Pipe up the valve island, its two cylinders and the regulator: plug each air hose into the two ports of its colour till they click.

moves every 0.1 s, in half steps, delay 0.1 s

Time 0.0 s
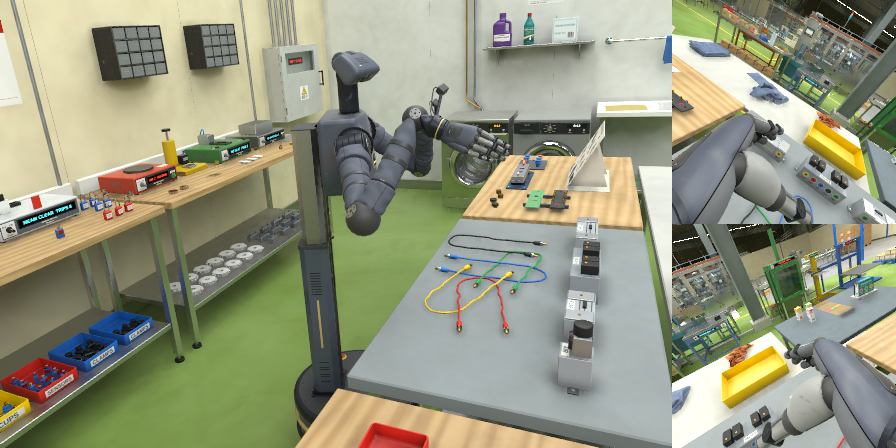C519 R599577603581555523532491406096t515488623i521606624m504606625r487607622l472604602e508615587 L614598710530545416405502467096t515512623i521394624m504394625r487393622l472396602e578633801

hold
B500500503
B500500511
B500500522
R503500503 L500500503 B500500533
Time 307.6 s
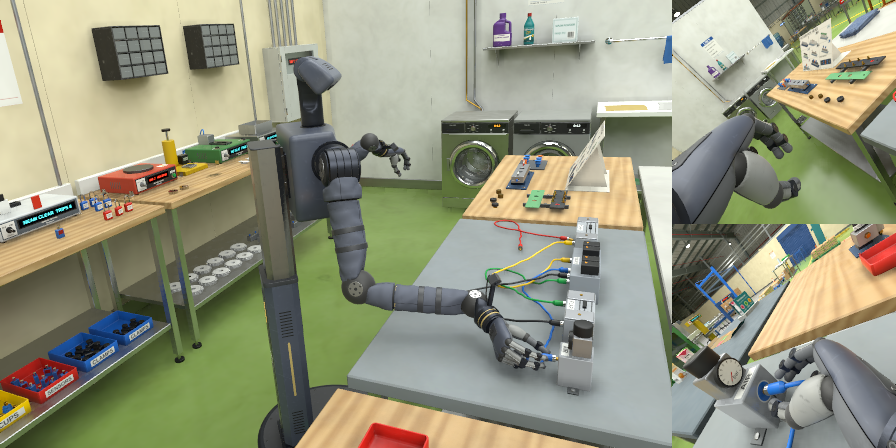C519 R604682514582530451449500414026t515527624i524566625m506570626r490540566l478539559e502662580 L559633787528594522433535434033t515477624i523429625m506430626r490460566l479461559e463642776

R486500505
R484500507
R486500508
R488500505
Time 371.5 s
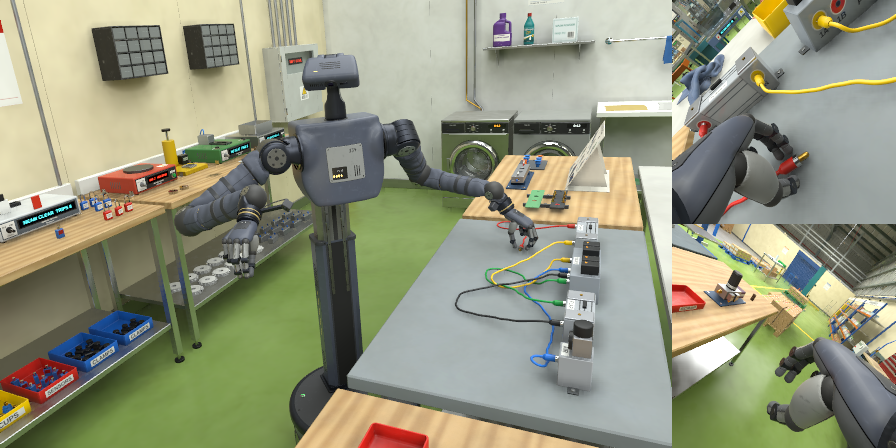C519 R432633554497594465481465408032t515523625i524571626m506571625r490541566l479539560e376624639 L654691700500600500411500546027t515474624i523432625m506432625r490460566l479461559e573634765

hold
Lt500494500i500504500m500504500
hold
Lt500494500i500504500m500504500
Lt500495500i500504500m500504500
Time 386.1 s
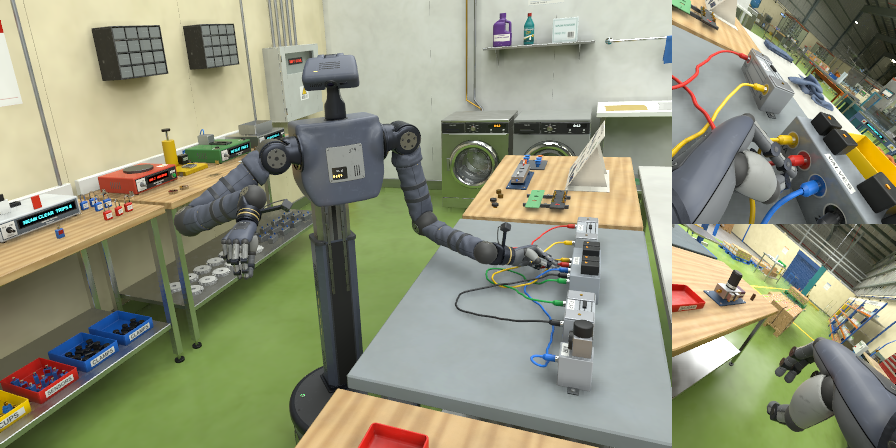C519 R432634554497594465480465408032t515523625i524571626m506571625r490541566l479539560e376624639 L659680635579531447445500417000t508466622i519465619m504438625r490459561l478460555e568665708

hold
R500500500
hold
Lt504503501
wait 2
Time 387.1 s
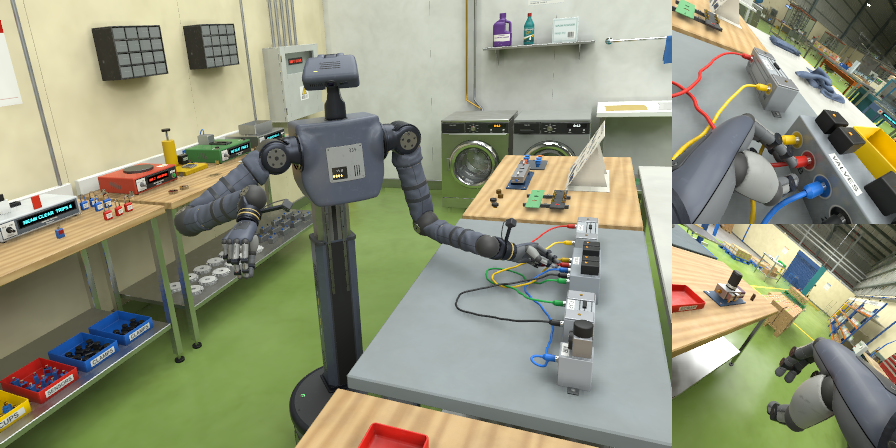C519 R432633554497594465481465408032t515523625i524571626m506571625r490541566l479539560e376624639 L659681636575545451446497416018t515474624i524447624m506435625r490460564l479460557e569665707

L494478503522506532500i499488500m501491501r500500504
L487468504519512509500i499495500m501493501r500500501
L472448499527524497500m499499500l501500501e519494529
L458428493539536491500m499503500e531490539
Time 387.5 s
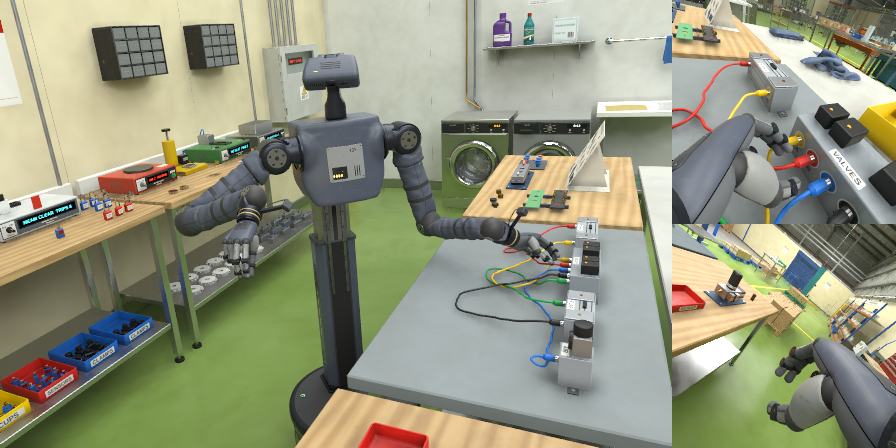C519 R432634554497594465481465408032t515523625i524571626m506571625r490541566l479539560e376624639 L656676637562565456441502419035t515477625i524429626m508425626r490460567l478460559e571664704

R499500501 L454424486543542490500m499504500e537486537
L457432477544544492500m499503500e540482528
L461438470541546492500e547478519
L467440465540548493500e555476512
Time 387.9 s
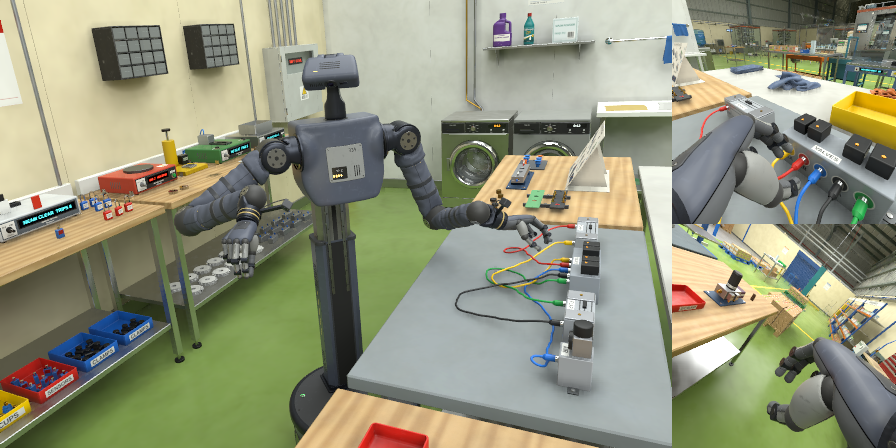C519 R432633555497594465481465408032t515523625i524571626m506571625r490541566l479539560e376624639 L646660633554574460421528446033t515477625i524429626m506429626r490460567l479460559e579661712

L473444457538548494500e561472501
L481444447536550494500
L486448442534552496500
R501500499 L489450442533552497500
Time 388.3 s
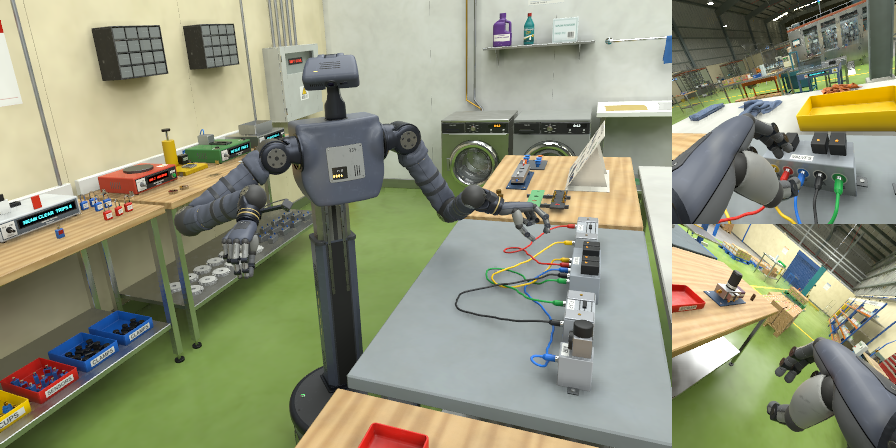C519 R432633555497594465481465408032t515523625i524571626m506571625r490541566l479539560e376624639 L640649623543583465410542488033t515477625i524429626m506429626r490460567l479460559e591655712

L485452451531554498500e564454487
L474454467530556497500e561450501
L459458489527556497500e552452520
L447462508524554499500e541454533
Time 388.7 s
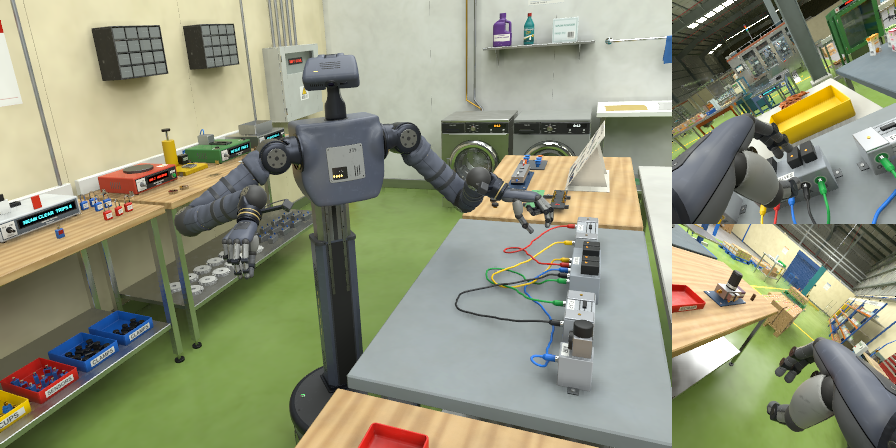C519 R432634554497594465481465408032t515523625i524571626m506571625r490541566l479539560e376624639 L635639615532590470416542534033t515477625i524429626m506429626r490460567l479460559e605646709

L451474518518544502500
L464486520513530502500
L481494512
hold
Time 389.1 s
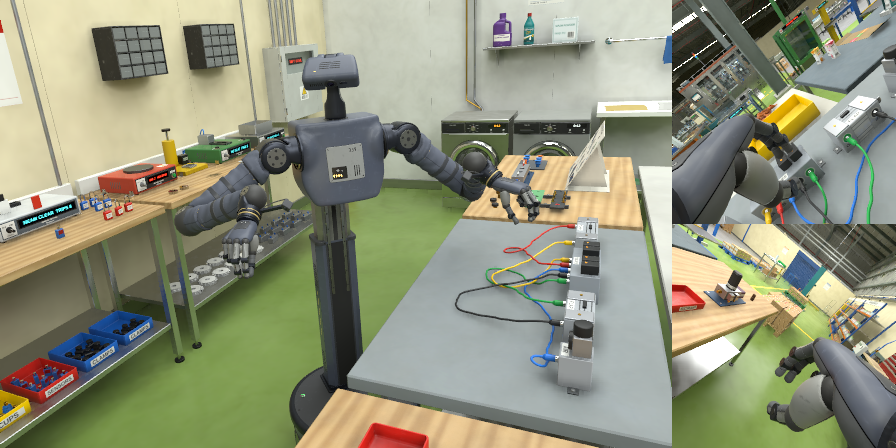C519 R432633555497594465481465408032t515523625i524571626m506571625r490541566l479539560e376624639 L626634618524593474429536561033t515477625i524429626m506429626r490460566l479460559e611638715

L501502499500500500500
hold
hold
hold
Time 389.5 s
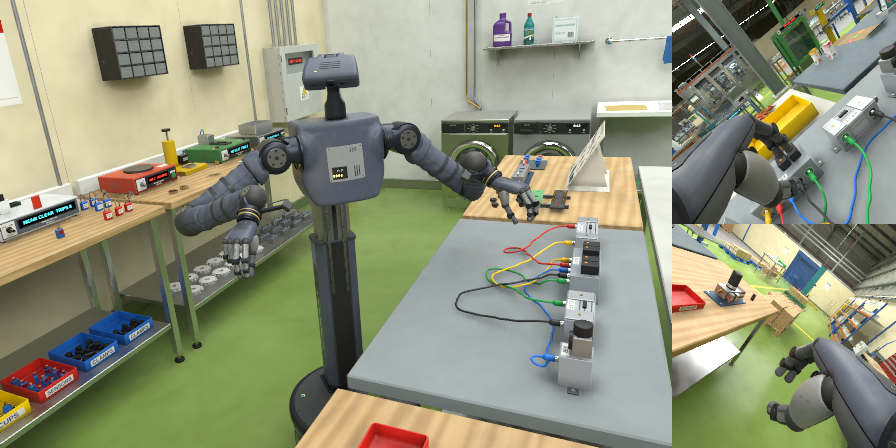C519 R432634554497594465481465408032t515523625i524571626m506571625r490541566l479539560e376624639 L626634618524593474430536561033t515477625i524429626m506429626r490460567l479460559e612637716

hold
L500500500
hold
hold
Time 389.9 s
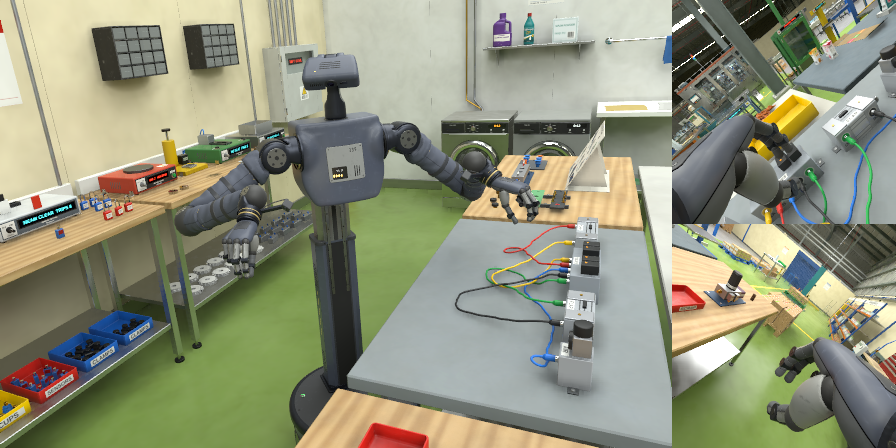C519 R432633554497594465481465408032t515523625i524571626m506571625r490541566l479539560e376624639 L626634618524593474430536561033t515477625i524429626m506429626r490460566l479460559e612637716

hold
hold
hold
hold
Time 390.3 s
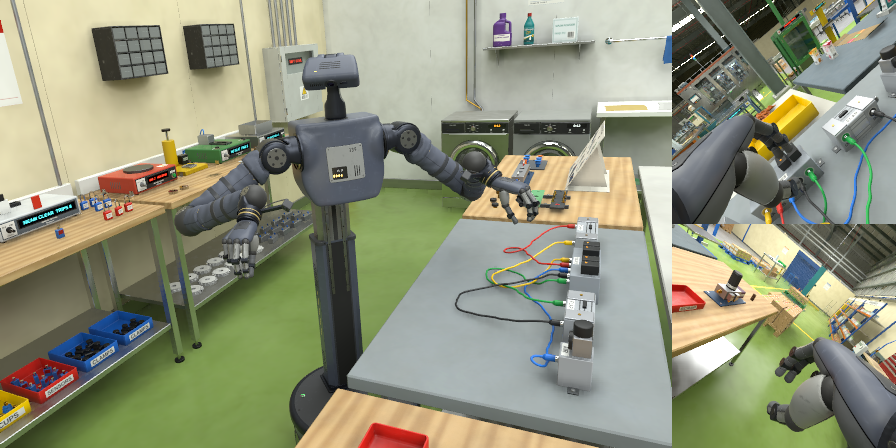C519 R432633554497594465481465408032t515523625i524571626m506571625r490541566l479539560e376624639 L626634618524593474430536561033t515477625i524429626m506429626r490460566l479460559e612637716

done
